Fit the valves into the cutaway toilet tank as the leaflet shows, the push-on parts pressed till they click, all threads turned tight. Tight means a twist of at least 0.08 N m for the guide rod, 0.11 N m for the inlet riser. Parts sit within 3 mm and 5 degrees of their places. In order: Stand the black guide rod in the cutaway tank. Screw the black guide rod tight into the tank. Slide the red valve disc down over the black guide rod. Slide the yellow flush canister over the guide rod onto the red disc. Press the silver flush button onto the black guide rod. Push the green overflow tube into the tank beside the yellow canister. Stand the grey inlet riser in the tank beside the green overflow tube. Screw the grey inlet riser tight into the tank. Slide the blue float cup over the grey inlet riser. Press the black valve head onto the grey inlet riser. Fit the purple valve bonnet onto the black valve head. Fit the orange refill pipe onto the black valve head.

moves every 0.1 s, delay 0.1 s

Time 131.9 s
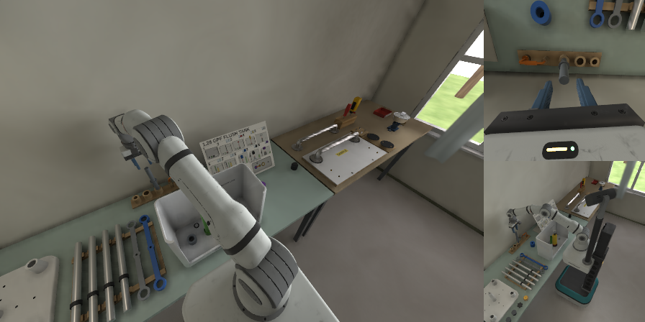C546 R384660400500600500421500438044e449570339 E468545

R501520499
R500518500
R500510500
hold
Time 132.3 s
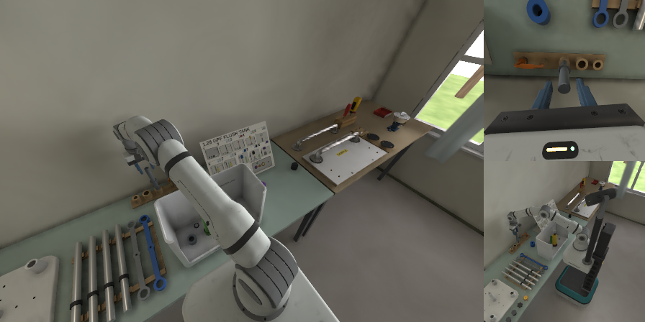C546 R384668400501600499421500438044e447574340 E468545

hold
R500499500500500500460
R500500500500500500460
R500500499500500500460
R500500499500500500464
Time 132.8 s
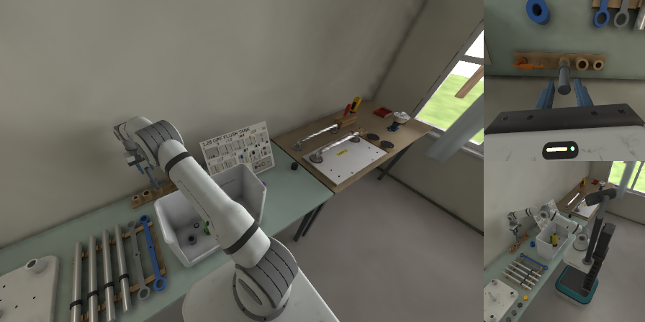C546 R384668400501600500421500438031e447575340 E468545

R500499500
hold
hold
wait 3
R500490499
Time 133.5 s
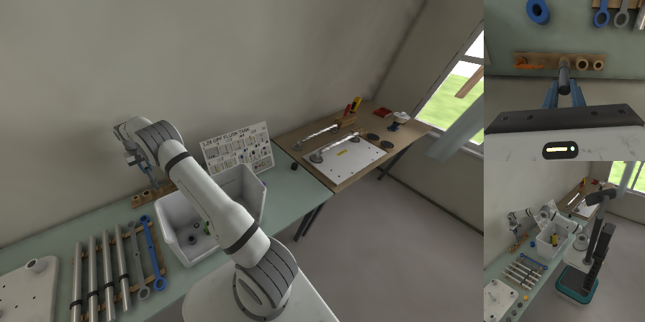C546 R384668400501600499421500438020e447575340 E468545

R500478499
R501465499
R501456499
R503448497500499500500
